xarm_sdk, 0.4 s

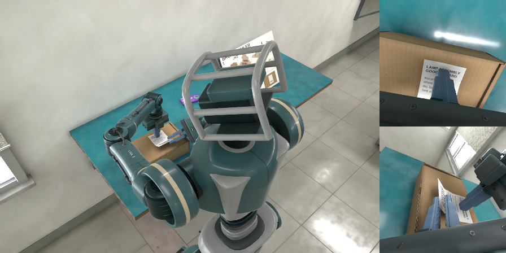R 441 -53 109, 30 89 -33, 75 0 67, 10. L 519 -28 91, -1 1 -100, -3 -100 -1, 0. Base. Camera -337 438 1128, 56 -43 -71, -61 -79 0
right.set_servo_cartesian([441.2, -52.7, 109.3, 116.5, -41.9, 143.1])
right.set_gripper_position(74)
left.set_servo_cartesian([519.2, -27.6, 91.4, -179.6, 0.3, -1.6])
left.set_gripper_position(0)
base.move(0.0, 0.0, 0.0)

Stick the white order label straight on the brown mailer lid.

right.set_servo_cartesian([438.8, -63.4, 115.3, 116.6, -41.9, 143.0])
right.set_gripper_position(108)
left.set_servo_cartesian([519.8, -26.8, 83.9, -179.5, 0.5, -1.6])
left.set_gripper_position(4)
base.move(0.2, 0.0, 0.0)
